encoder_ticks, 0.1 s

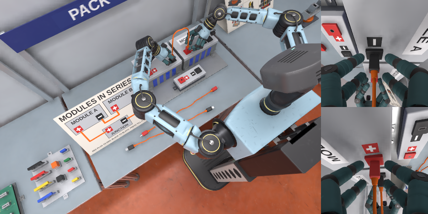R joints 92 43 -94 83 -61 58 43, 573 -93 173, 13 62 -77, -98 20 0, 32, tips 19 -24 131, 19 24 131, -19 22 131, -19 -22 131. L joints 95 29 -98 67 -53 67 29, 580 49 174, -2 -58 -81, 100 -3 0, 32, tips 19 24 131, 19 -24 131, -19 -22 131, -19 22 131. Torso joints 714. Base. Camera 45 411 1012, 34 -17 -92, -56 -83 -6
3095,2537,977,2992,1357,2706,2535,32,19,-24,131,19,24,131,-19,22,131,-19,-22,131,3128,2374,934,2810,1446,2808,2375,32,19,24,131,19,-24,131,-19,-22,131,-19,22,131,714,0,0,2048

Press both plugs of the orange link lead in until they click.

3102,2558,981,3004,1362,2719,2533,32,19,-24,131,19,24,131,-19,25,131,-19,-25,131,3134,2387,937,2813,1449,2820,2371,32,19,24,131,19,-24,131,-19,-26,131,-19,26,131,714,0,0,2048
